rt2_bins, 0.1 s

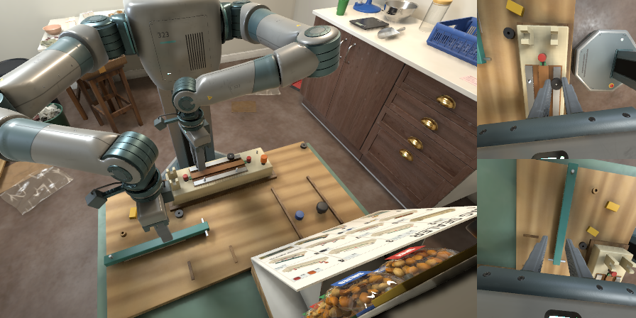R 656 -199 132, 0 0 -100, -100 0 0, 40. L 446 -59 98, 0 0 -100, -99 -17 0, 23. Base. Camera 982 -131 688, -63 25 -73, 36 93 0

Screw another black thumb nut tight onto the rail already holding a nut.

0 128 128 128 128 128 128 176 127 128 128 128 128 170 185 128 128 128
